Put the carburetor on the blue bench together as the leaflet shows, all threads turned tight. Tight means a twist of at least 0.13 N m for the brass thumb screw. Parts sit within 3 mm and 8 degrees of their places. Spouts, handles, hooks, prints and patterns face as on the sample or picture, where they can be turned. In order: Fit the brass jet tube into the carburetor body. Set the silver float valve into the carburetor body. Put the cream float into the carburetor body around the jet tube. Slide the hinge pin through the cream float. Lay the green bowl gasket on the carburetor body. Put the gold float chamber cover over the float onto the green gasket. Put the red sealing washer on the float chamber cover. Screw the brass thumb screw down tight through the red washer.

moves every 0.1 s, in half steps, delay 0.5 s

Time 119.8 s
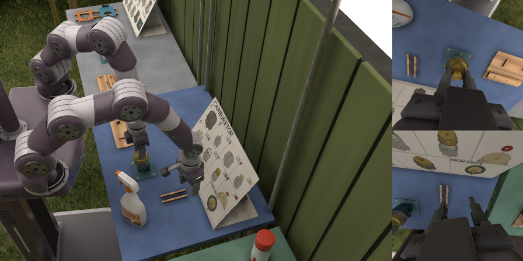C549 R508800438500600500557500418053e467687430 L462803480499600501440499580030e447678485

L500498500500388500500
L498498499498390499500
L497498501498390499500
L496498503500390500500
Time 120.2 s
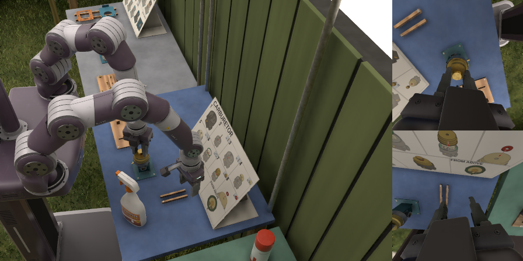C549 R508800438500600500557500418053e467687430 L462803480500600501400500510030e447678486

L497498501500390500500
L498498499499390497500
L499500502499390497500
L497500501500390500500
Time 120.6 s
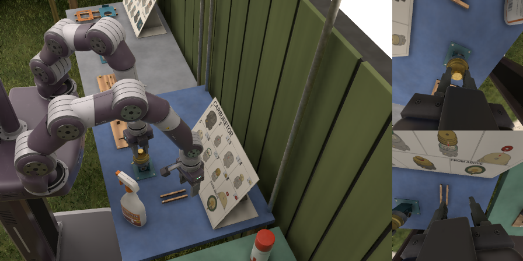C549 R508800438500600500557500418053e467687430 L462803480500600501426500433030e446678486

L497498501500390500500
L498498499498390499500
L497498501498390499500
L497498501500390500500
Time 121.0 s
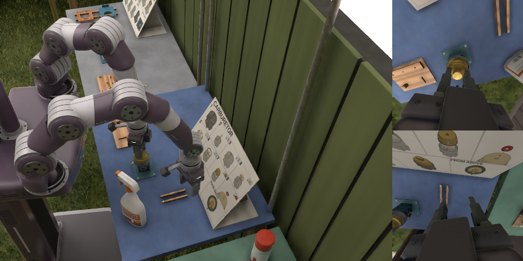C549 R508800438500600500557500418053e467687430 L462803480500600501500501400030e445678486

L497498501500390500500
L498498499499390497500
L500498500499388497500
L497500501500390500500
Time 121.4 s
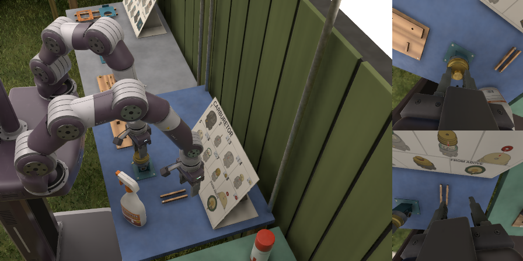C549 R508800438500600500557500418053e467687430 L462803480499600501574501433030e445679487

L497500501500390500500
L497498501501396498500
L497498501499436497500
L498498499498478499500
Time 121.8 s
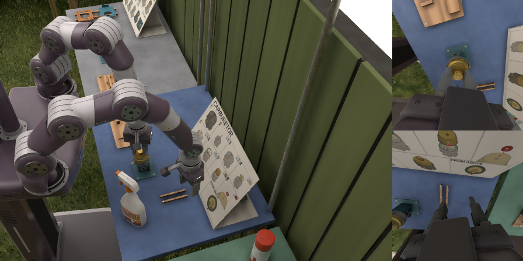C549 R508800438500600500557500418053e467687430 L462803480500600501600500509030e444679487

L500498500500496500500
hold
hold
L497498501500548500470
